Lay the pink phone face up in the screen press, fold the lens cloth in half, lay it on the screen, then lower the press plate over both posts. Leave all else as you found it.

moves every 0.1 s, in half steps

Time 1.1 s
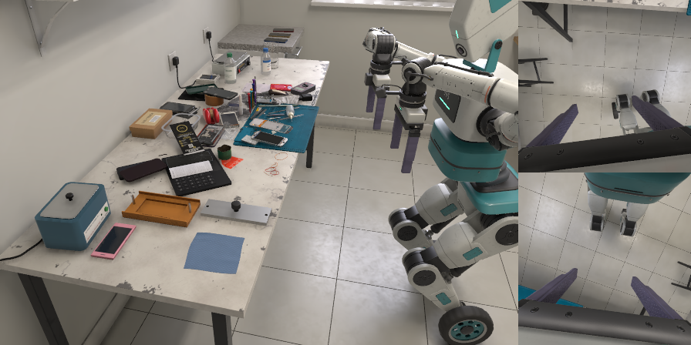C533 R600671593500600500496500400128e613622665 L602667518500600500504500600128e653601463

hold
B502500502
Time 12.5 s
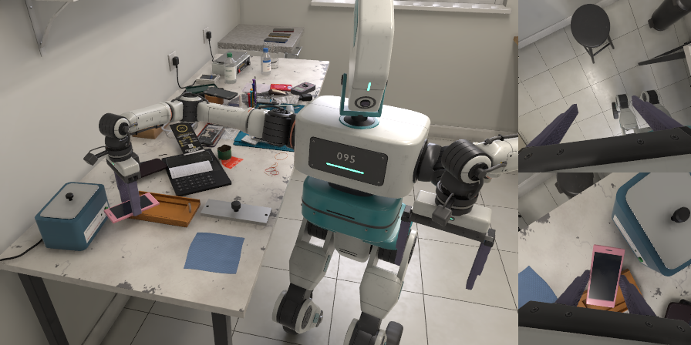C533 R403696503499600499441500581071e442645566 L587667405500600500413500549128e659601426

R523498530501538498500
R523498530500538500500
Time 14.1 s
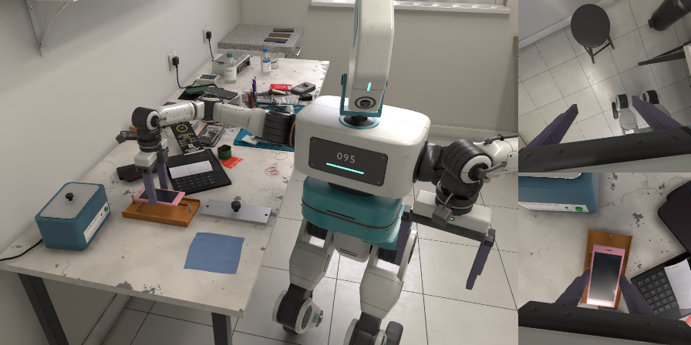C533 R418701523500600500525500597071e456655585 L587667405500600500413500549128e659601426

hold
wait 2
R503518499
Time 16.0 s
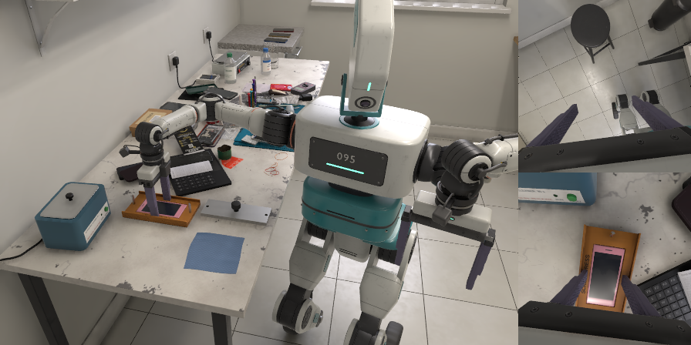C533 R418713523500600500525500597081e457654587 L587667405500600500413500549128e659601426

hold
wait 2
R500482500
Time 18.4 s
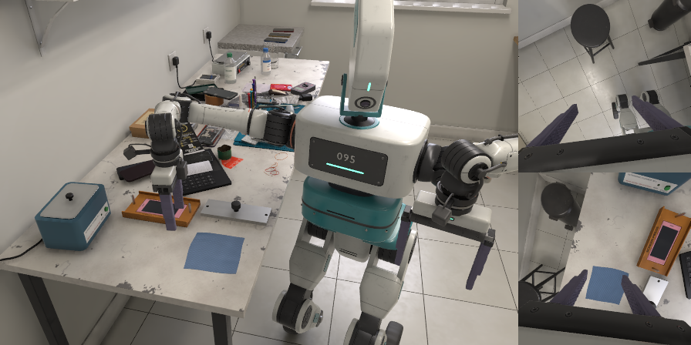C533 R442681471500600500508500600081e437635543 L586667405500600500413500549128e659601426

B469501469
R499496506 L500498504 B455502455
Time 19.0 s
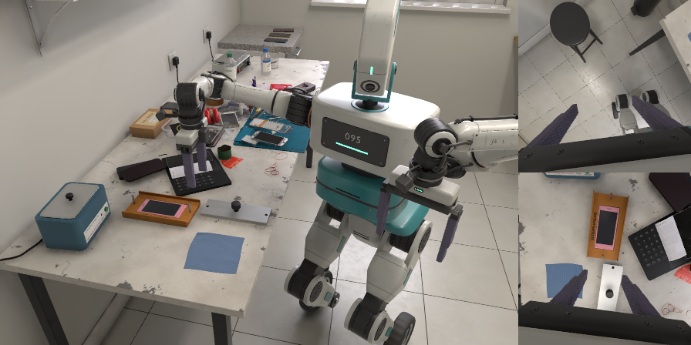C533 R452681521500600500527500596081e462635593 L581667428500600500425500566128e655601434

B480501479
L500504496
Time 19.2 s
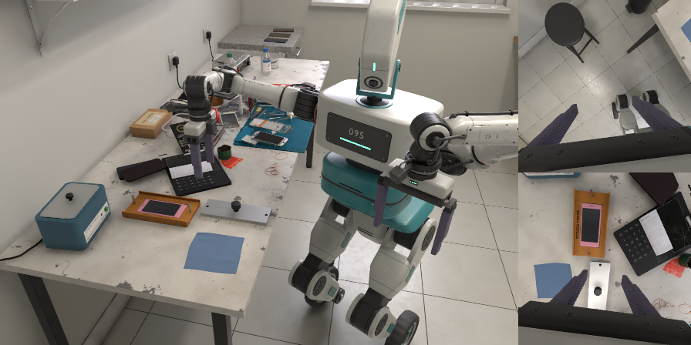C533 R456681530500600499531501595081e467636601 L580667432500600500427500568128e655601435

R498502495
hold
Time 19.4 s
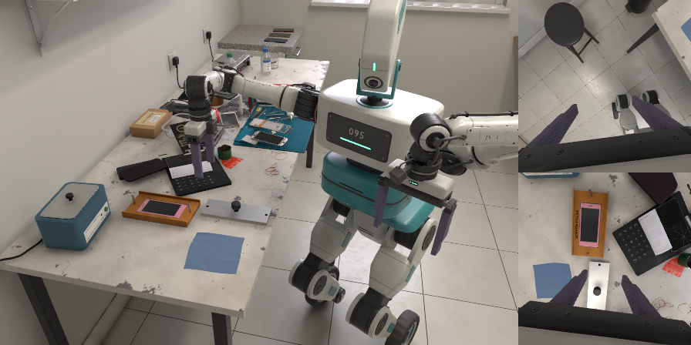C533 R455681530500600500531500595081e467635601 L580667432500600500427500568128e655601435

hold
hold
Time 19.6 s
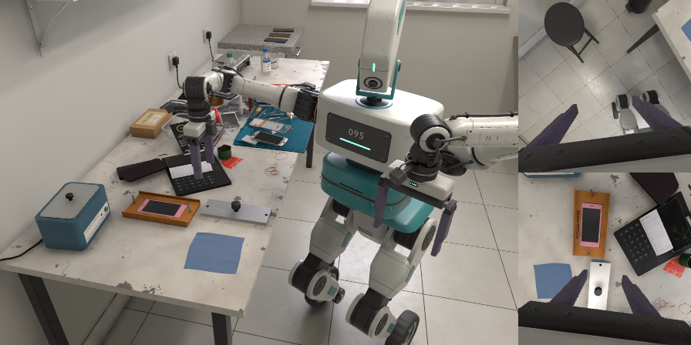C533 R455681529500600500531500595081e467635600 L580667432500600500427500568128e655601435

hold
R505508473500498500460
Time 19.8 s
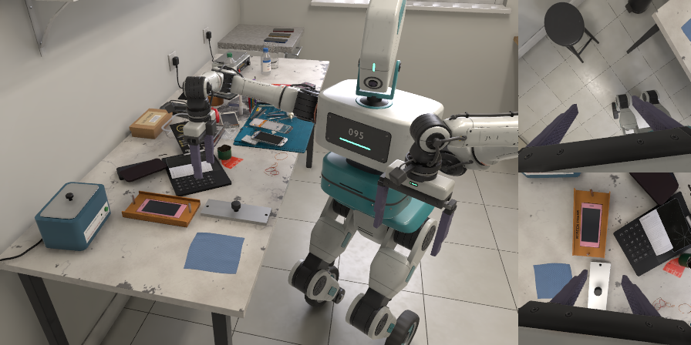C533 R455681529500600500531500595081e467635600 L580667432500600500427500568128e655601435

R510516445500496500460
R514524424500494500460
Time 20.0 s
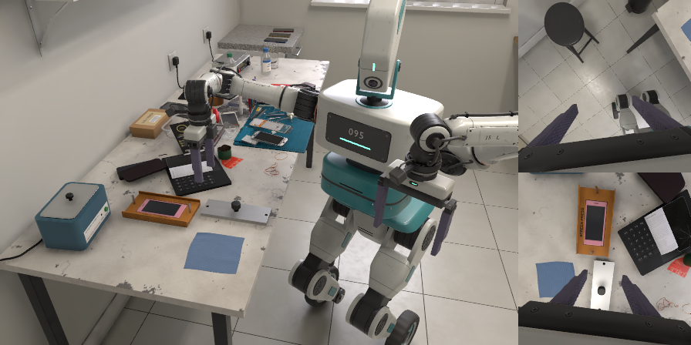C533 R456683523500600500529500596080e465635596 L580667432500600500427500568128e655601435

R516528416500492500500
R517528410499492502476
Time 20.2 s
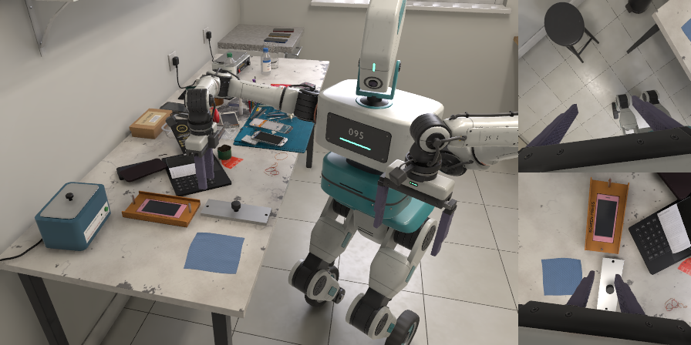C533 R458686514501600500526499596040e463634587 L580667432500600500427500568128e655601435

R517528410499492502500
R517528410500492500500
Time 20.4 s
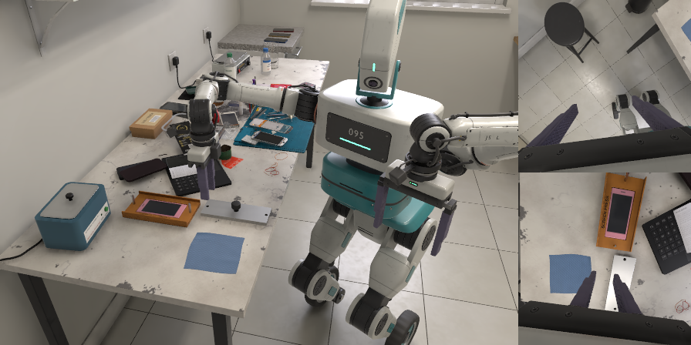C533 R460689504500600501523499597041e462634578 L580667432500600500427500568128e655601435

R517528410498492499500
R517528410497492501500e506496418
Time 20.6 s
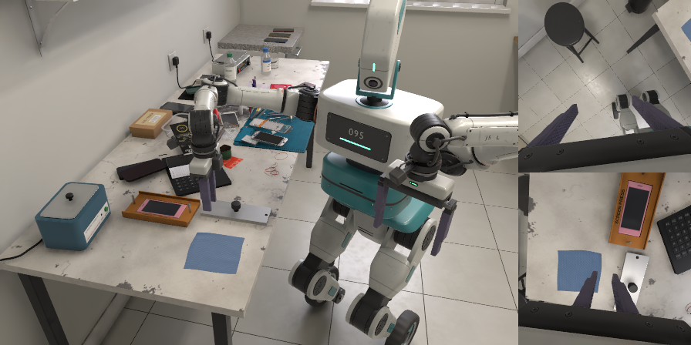C533 R462692495501600501520499598034e462634568 L580667432500600500427500568128e655601435

R516528412497492501500
R515536418497494501500
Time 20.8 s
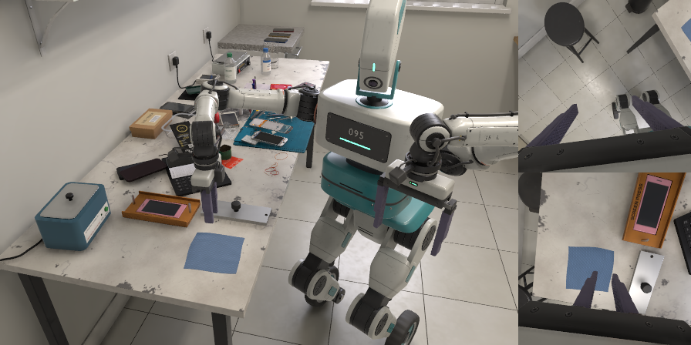C533 R464695485501600501517499598034e464634559 L580667432500600500427500568128e655601435

R511546429499494502500
R507548456
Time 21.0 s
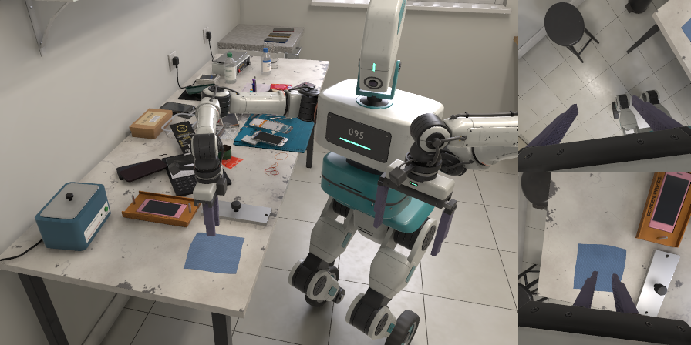C533 R465700477500600501515499599034e465636551 L580667432500600500427500568128e655601435

R503542481
R501526498
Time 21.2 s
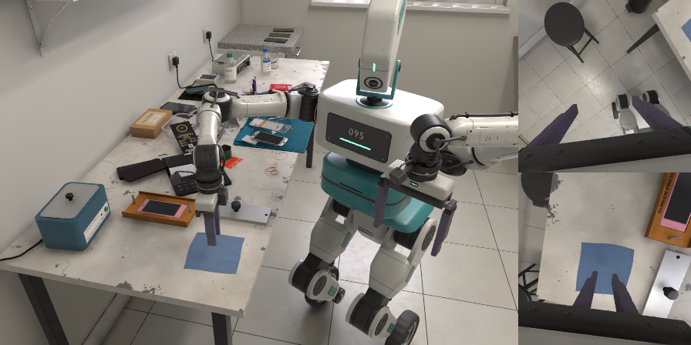C533 R466705474500600501515499599034e466638549 L580667432500600500427500568128e655601435

hold
hold
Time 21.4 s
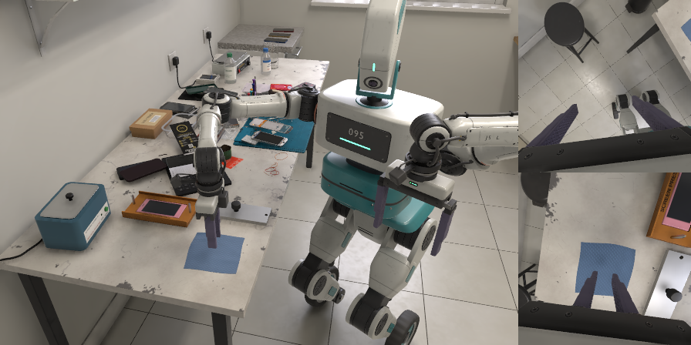C533 R466706475500600500515500599034e465638549 L580667432500600500427500568128e655601435

hold
hold
hold
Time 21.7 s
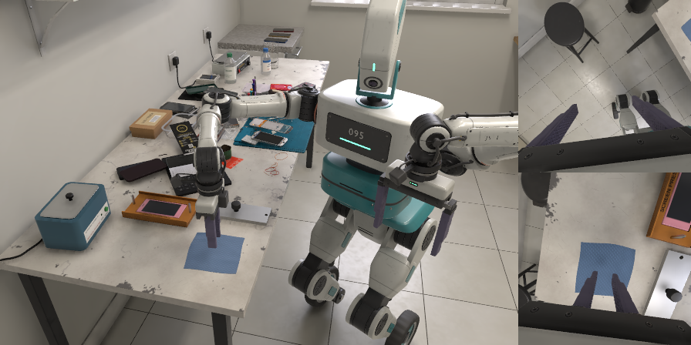C533 R466706475500600500515500599034e465638550 L580667432500600500427500568128e655601435

R499528497
R499554497
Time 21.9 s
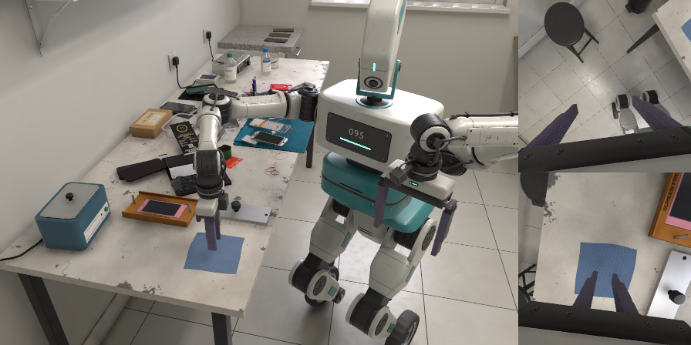C533 R466710474500600500515500599034e465639549 L580667432500600500427500568128e655601435

R501552498
R501534498498500499500
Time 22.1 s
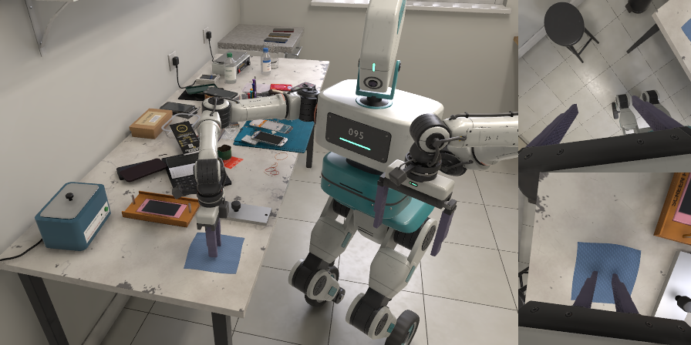C533 R466715474500600500515500599034e465642549 L580667432500600500427500568128e655601435

R501516498
R499506502
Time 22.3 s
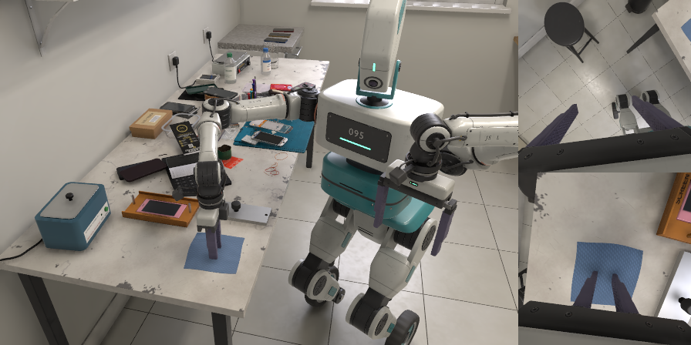C533 R466716474500600500515500599034e465643549 L580667432500600500427500568128e655601435

R499502502500500500490
R500502500500500500490
R500502500500500500490
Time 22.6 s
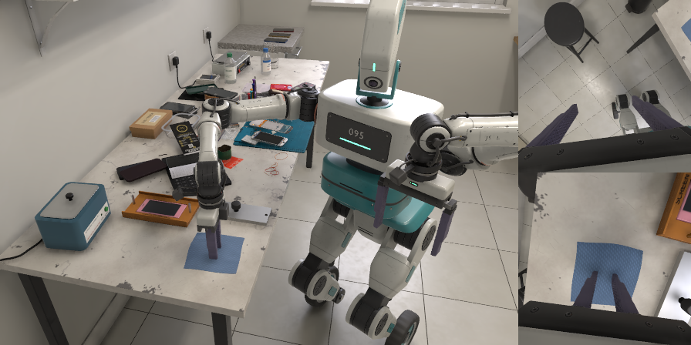C533 R466716474500600500515500599034e465643549 L580667432500600500427500568128e655601435

hold
R500502500500500500490
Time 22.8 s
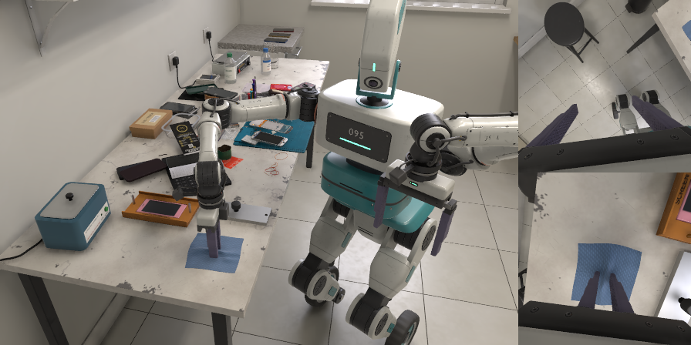C533 R466716474500600500515500599017e465643549 L580667432500600500427500568128e655601435

R500502500500500500490
R500502500500500500491
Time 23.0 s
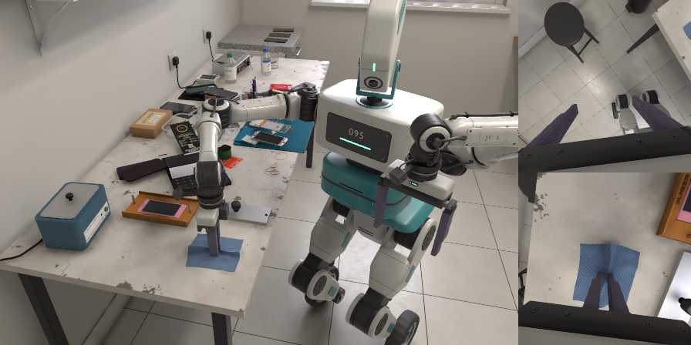C533 R466716474500600500515500599007e465643549 L580667432500600500427500568128e655601435

R500502500500500500493
hold
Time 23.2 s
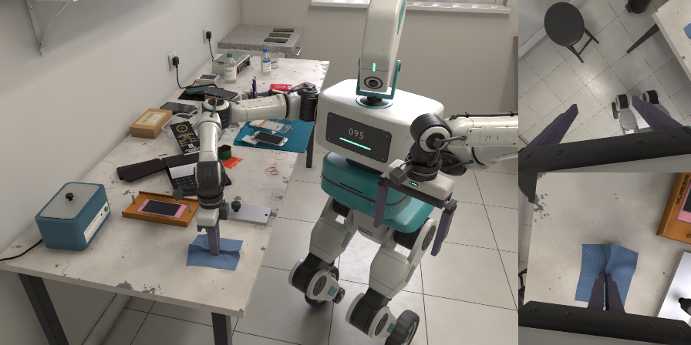C533 R466716474500600500515500599005e465643549 L580667432500600500427500568128e655601435

R500502500501500498495
hold
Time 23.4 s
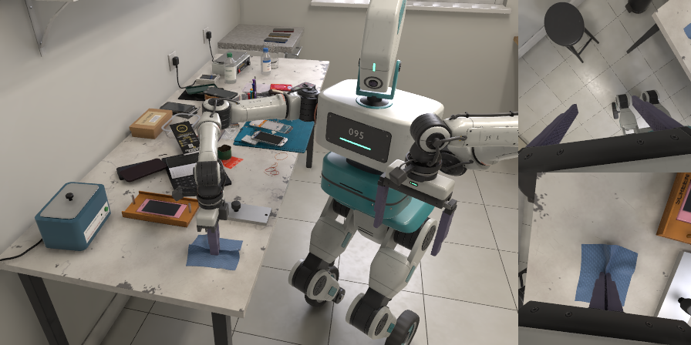C533 R466716474501600500515500599002e465643549 L580667432500600500427500568128e655601435

R500502500500500500500
hold
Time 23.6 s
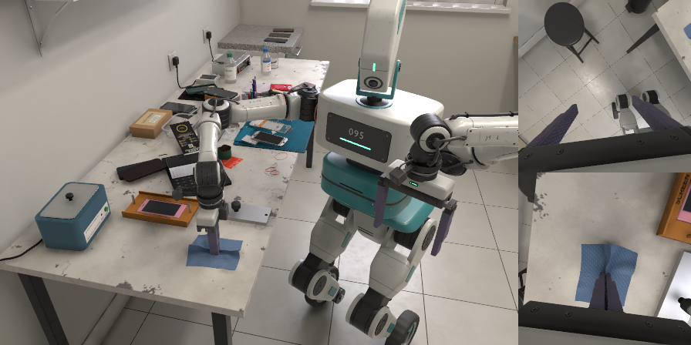C533 R466716474500600500515500599002e465643549 L580667432500600500427500568128e655601435

hold
R500480500488500501500
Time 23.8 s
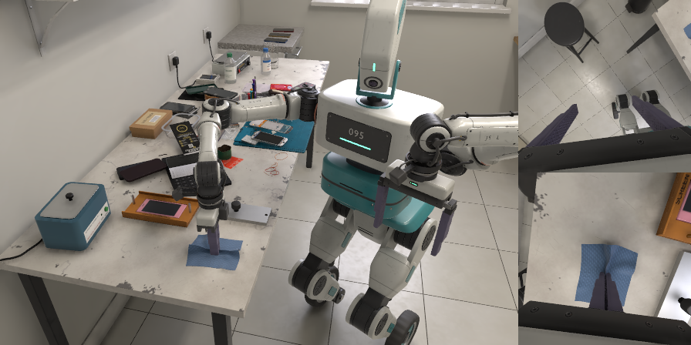C533 R466716474500600499515501599002e465643549 L580667432500600500427500568128e655601435

R500456500479500503500
R499438502473500504500
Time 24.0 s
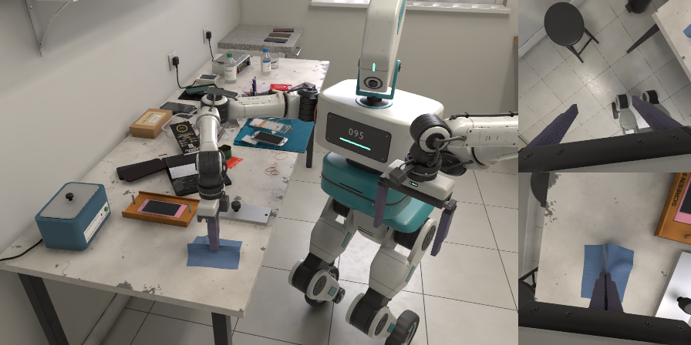C533 R466710474499599489515511598002e464642555 L580667432500600500427500568128e655601435

R500432500476500503500
R498418499484500501500
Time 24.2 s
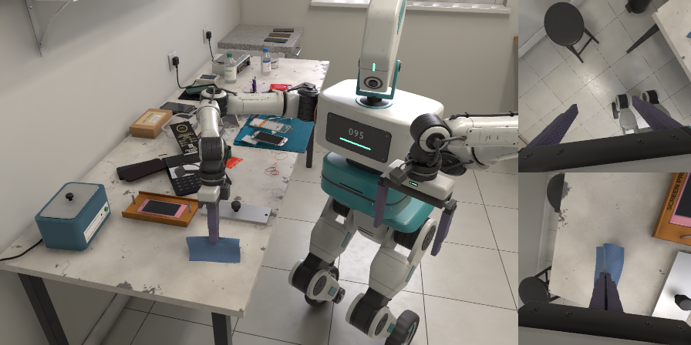C533 R466702474497598481515520597002e462640561 L580667432500600500427500568128e655601435

R496408500
R475420510500502500500
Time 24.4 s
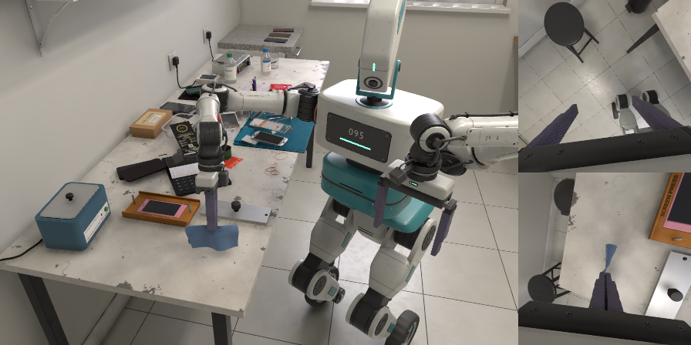C533 R465692474497598479515521597002e463636563 L580667432500600500427500568128e655601435

R454444519504504500500
R435474525505504498500
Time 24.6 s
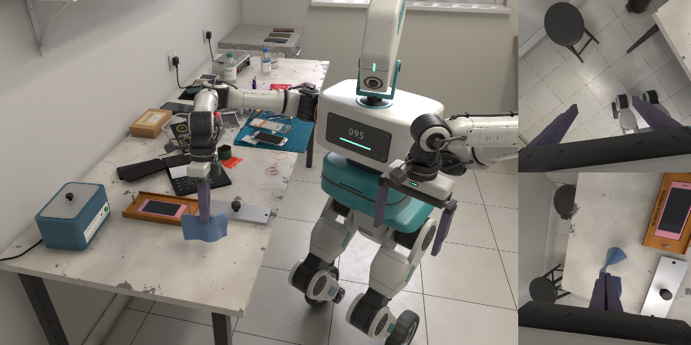C533 R459687477498598481516519597002e463634564 L580667432500600500427500568128e655601435

R426498527505504498500
R423510533506504501500
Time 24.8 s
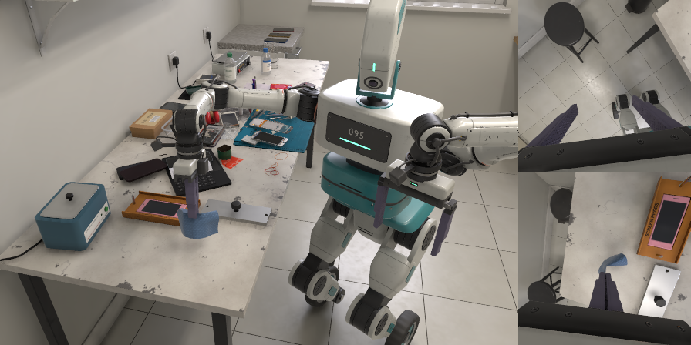C533 R450687480498599483518517597002e463634564 L580667432500600500427500568128e655601435

R423512533506504501500
R422510530504504500500e500498500
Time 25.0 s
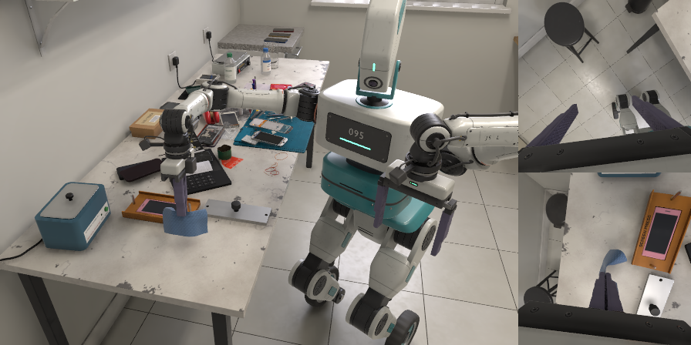C533 R442688484498599485519515597002e463635565 L580667432500600500427500568128e655601435

R422510530506504501500
R424508531506504501500
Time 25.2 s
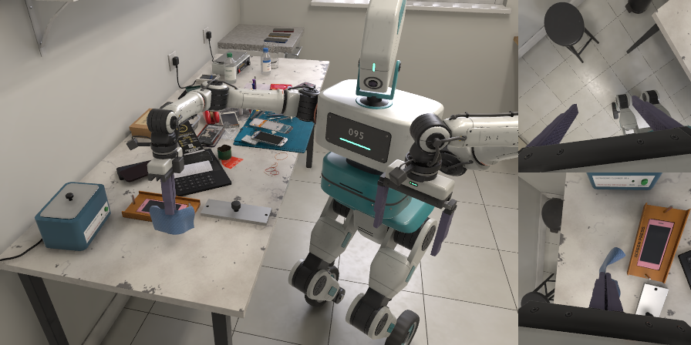C533 R433689487498599488521513597002e463634564 L580667432500600500427500568128e655601435

R424510531506504501500
R421510532504504500500
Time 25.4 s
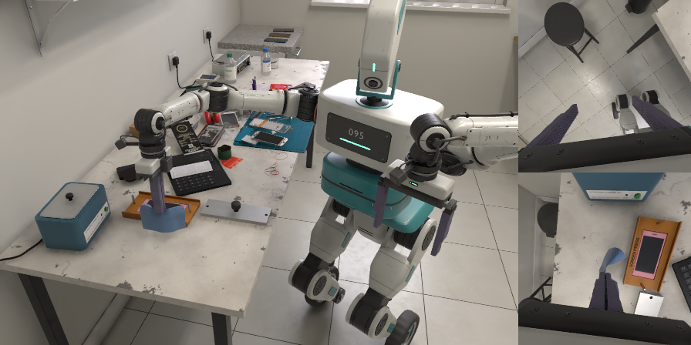C533 R425690490499599490522510597002e463635562 L580667432500600500427500568128e655601435

R425512533504504500500
R442518544506504501500
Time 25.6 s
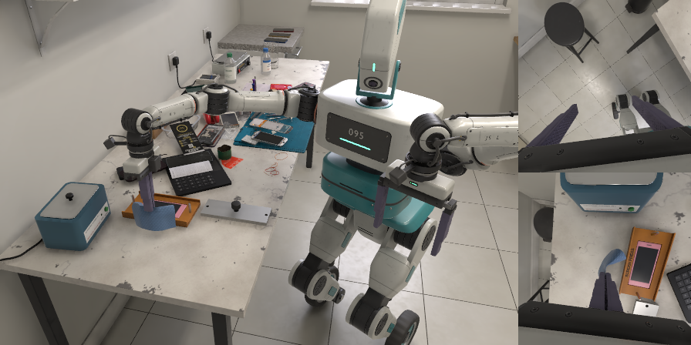C533 R417692494499600491523509597002e463635559 L580667432500600500427500568128e655601435

R459526553
R484530562502502501500
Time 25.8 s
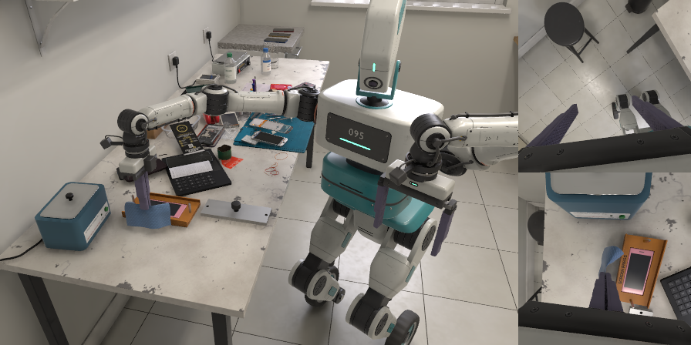C533 R413695501498600493524507597002e463637561 L580667432500600500427500568128e655601435

R506534564
R514532561
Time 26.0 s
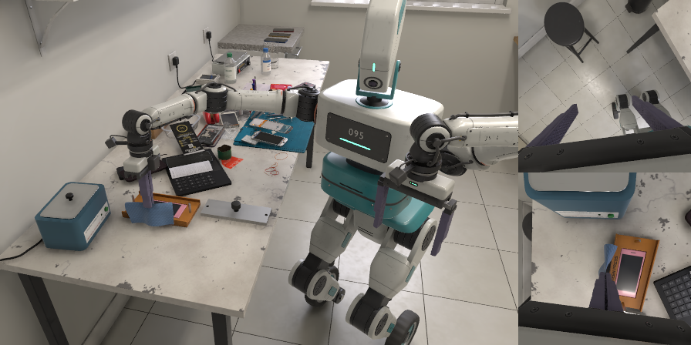C533 R415699508498600493524507597002e462638569 L580667432500600500427500568128e655601435

R516528557
R515522555
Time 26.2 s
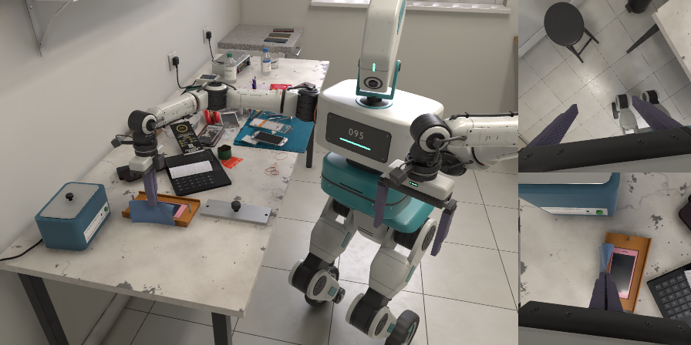C533 R416702514498600493524507597002e462640577 L580667432500600500427500568128e655601435

R514518552
R513518549
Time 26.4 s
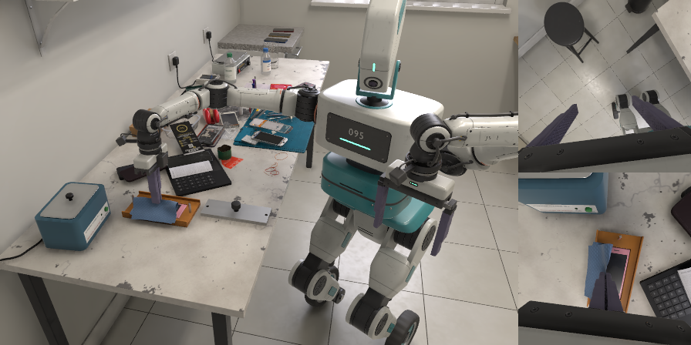C533 R418703519498600493524507597002e462641584 L580667432500600500427500568128e655601435

R513520545
R510522537
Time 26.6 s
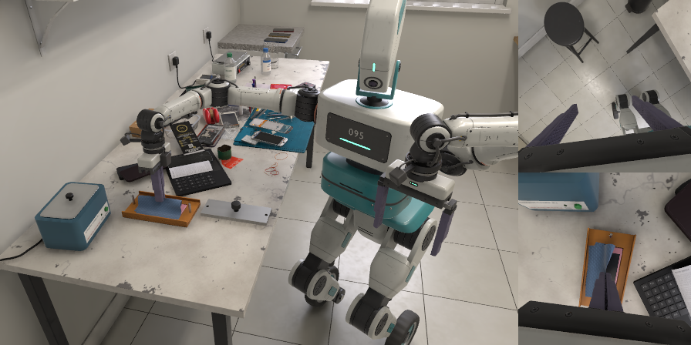C533 R419706524498600493524507597002e463642589 L580667432500600500427500568128e655601435

R508522529
R504524522
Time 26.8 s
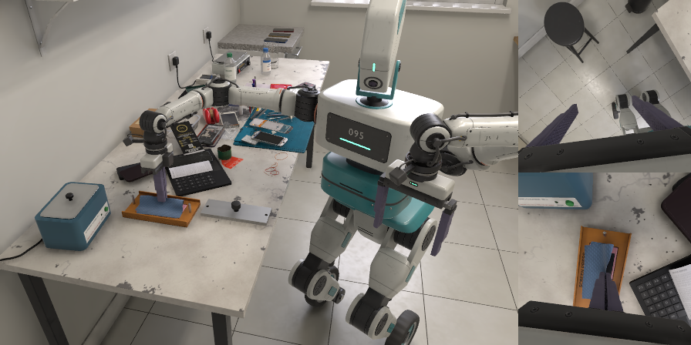C533 R420708527498600493524507597002e464643593 L580667432500600500427500568128e655601435

R504524518
R504514511
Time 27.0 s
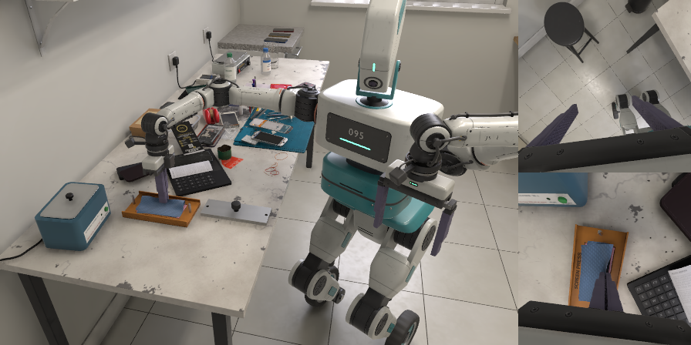C533 R420711529499600493524507597002e464644595 L580667432500600500427500568128e655601435

R501504503
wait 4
R498500499
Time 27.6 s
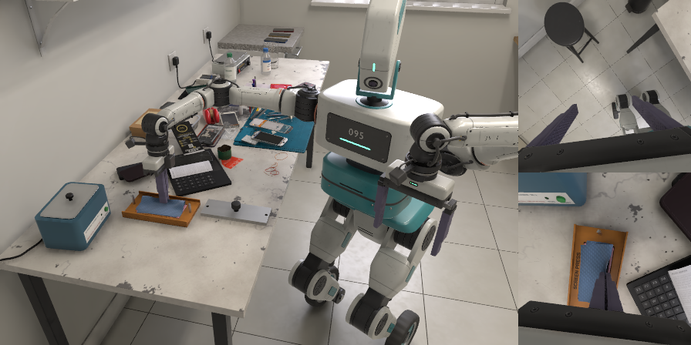C533 R420711529499600493524507597002e464644595 L580667432500600500427500568128e655601435

hold
hold
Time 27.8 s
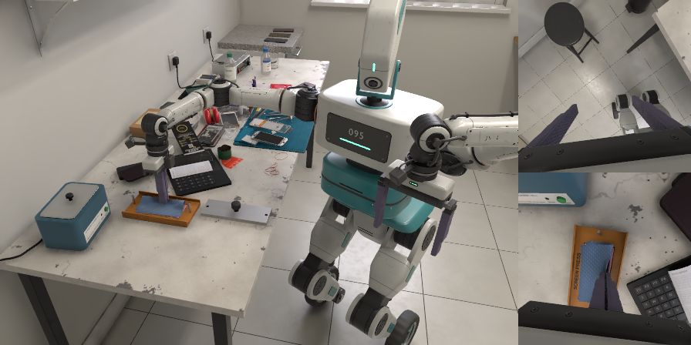C533 R420711529499600493524507597002e464644595 L580667432500600500427500568128e655601435

R501500498
hold
R500500500500500500514
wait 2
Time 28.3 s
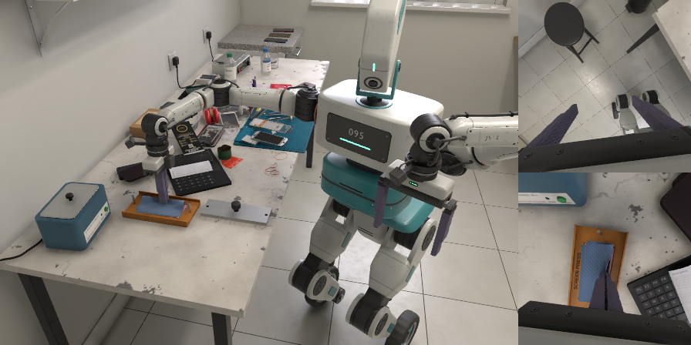C533 R420711529499600493524507597002e464644595 L580667432500600500427500568128e655601435

hold
hold
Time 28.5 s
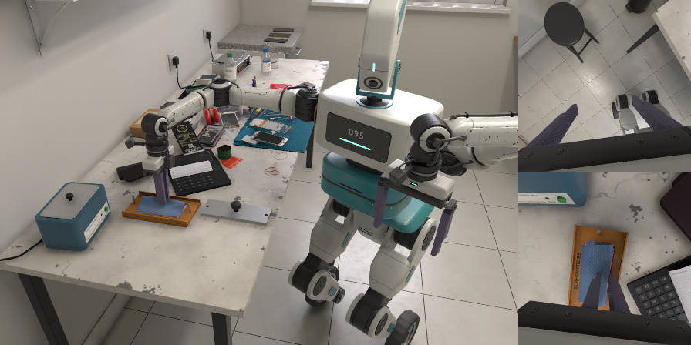C533 R420711529499600493524507597016e464644595 L580667432500600500427500568128e655601435

hold
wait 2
R500494500
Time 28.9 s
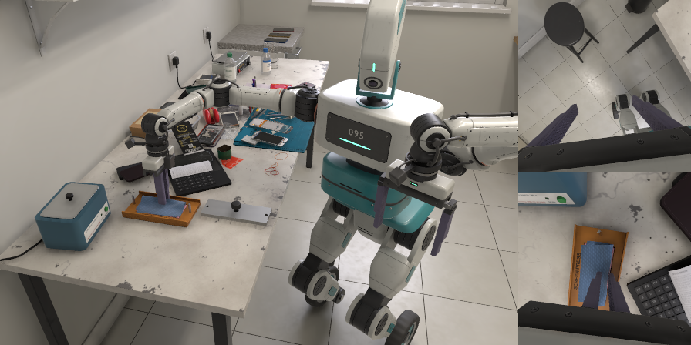C533 R420711529499600493524507597016e464644595 L580667432500600500427500568128e655601435

R501466503
R507436504500500500536
